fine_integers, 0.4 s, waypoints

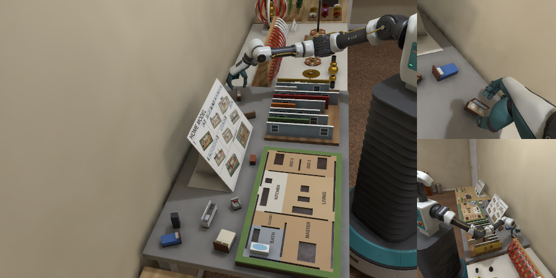R 450 -701 80, 0 0 -100, 86 -51 0, 46, tips 15 16 125, 24 77 126, 6 76 126, -10 40 66, -22 38 59. Base. Camera 1291 733 1078, -31 -72 -62, -87 48 -12
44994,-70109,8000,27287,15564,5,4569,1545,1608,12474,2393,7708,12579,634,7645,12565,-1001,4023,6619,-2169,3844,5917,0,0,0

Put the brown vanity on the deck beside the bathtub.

45114,-70113,3907,27285,15572,-3,2915,1502,2396,12474,2392,6707,12578,632,6685,12563,-1009,3988,6578,-2144,3847,5925,-26,-2,-6
